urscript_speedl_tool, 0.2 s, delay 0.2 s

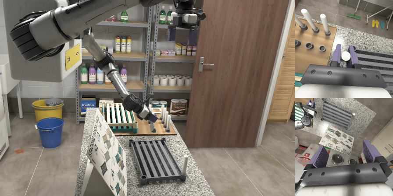R 148 131 1086, 1 100 2, 69 1 -72, 94. L 82 625 1384, 80 58 19, 23 0 -97, 18. Base. Camera 1567, 2 34 94, 100 -7 0

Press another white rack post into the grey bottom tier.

speedl(in_tool([0.000, 0.000, 0.000, 0.00, 0.00, 0.00]), a=5) # right
rq_move(0) # right
speedl(in_tool([-0.001, 0.000, -0.002, 0.00, 0.00, 0.00]), a=5) # left
rq_move(255) # left
set_base([0.000, 0.000, 0.00])
